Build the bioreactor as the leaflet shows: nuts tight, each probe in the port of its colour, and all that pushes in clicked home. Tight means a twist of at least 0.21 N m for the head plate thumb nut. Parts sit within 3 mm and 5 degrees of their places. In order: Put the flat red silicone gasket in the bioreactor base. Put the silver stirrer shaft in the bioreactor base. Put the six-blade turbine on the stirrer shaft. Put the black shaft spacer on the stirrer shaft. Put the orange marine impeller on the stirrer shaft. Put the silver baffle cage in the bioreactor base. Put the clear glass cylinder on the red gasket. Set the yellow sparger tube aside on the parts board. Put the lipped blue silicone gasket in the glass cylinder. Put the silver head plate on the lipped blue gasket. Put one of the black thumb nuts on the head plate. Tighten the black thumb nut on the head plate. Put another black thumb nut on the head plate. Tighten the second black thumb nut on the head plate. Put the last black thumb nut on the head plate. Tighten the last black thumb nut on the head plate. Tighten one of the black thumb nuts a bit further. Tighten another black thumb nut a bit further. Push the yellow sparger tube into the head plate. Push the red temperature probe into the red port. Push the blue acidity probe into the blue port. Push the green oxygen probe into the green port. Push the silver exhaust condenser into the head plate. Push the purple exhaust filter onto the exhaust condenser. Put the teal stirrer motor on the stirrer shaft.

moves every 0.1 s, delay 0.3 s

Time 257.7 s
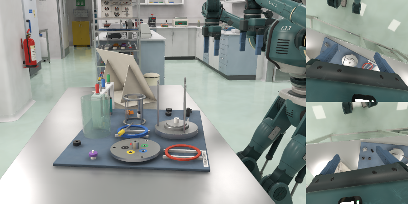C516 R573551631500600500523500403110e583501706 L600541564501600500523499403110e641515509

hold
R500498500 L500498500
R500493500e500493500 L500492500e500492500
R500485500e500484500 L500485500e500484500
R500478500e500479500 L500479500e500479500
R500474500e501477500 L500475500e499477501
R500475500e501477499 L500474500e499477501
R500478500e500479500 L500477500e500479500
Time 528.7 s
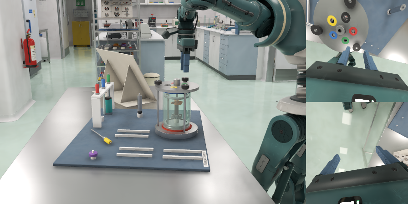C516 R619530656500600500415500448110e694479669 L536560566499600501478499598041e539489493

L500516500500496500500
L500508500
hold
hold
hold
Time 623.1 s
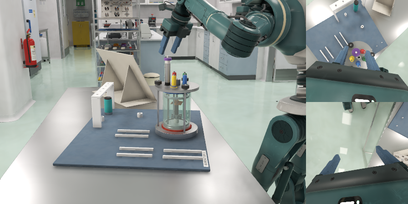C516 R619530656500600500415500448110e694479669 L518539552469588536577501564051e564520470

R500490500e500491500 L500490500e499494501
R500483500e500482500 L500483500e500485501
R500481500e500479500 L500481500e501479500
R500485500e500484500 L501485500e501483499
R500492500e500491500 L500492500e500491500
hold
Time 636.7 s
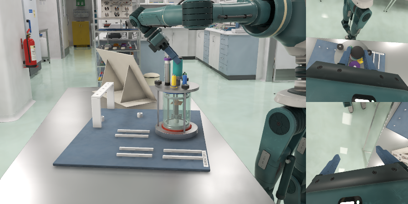C516 R619522656500600500415500448110e694471669 L529548550567574496493501400036e536504492

L500504500
L500505500
L500505500
L500505500
L500505500
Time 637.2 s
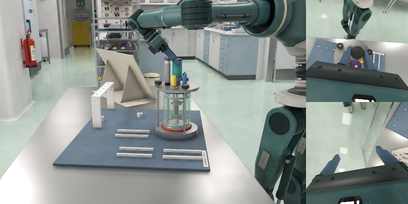C516 R619522656500600500415500448110e694471669 L529550550568573495493501400036e536504493

L500506500
L500499500
hold
hold
hold
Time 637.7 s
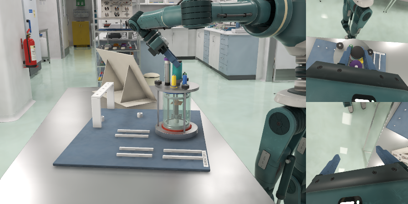C516 R620522656500600500415500448110e694471669 L529551550568573496493501400036e536504493

hold
hold
L500500500500500500514
hold
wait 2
L500497500
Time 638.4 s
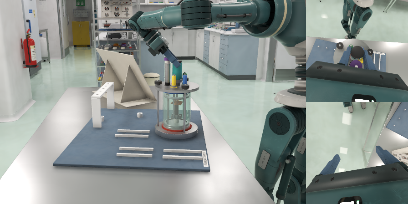C516 R619521656500600500415500448110e694471669 L529551550568573496492501400042e536504493

L500490500
L500483500
L500478500
L500477500499500500500
L503478500
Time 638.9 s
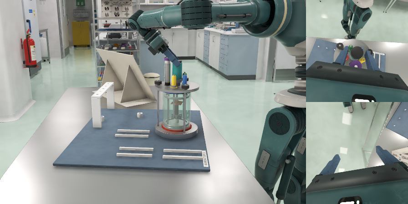C516 R619522656500600500415500448110e694471669 L529548550568574496493501400050e536504492

L509478501
L519482501500500500500e507485493
L531488503e510487489
L539493504e511493487
L542494504
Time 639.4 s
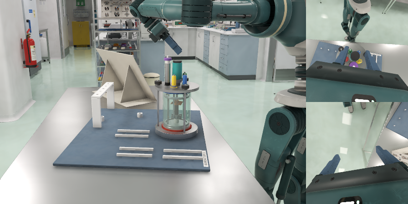C516 R619522656500600500415500448110e694471669 L532536550567574495492500400050e537499491

L542494504
L543495504
L542495504
L541495504
L535496504
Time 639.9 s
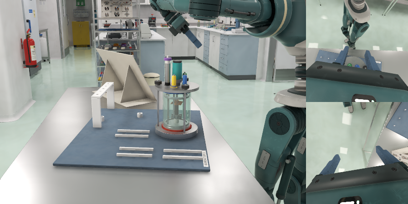C516 R619521656500600500415500448110e694471669 L553532552567574495492500400050e543497485

L525497503
L515498502
hold
hold
hold
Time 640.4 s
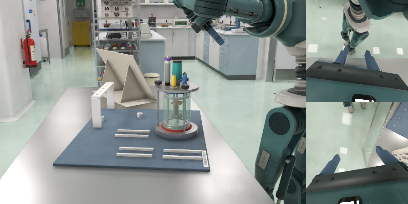C516 R619521656500600500415500448110e694471669 L571530554567574494492500400050e545496483

hold
hold
hold
hold
hold
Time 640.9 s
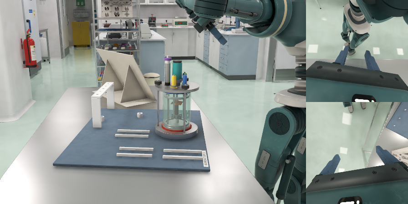C516 R619521656500600500415500448110e694471669 L572530554568573495492500400050e545496483

hold
hold
hold
hold
hold
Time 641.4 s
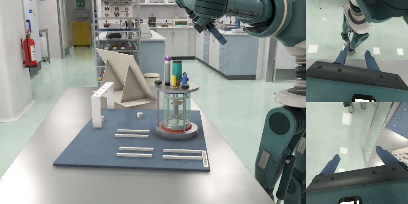C516 R619521656500600500415500448110e694471669 L572530554568573495493500400050e545496483

done
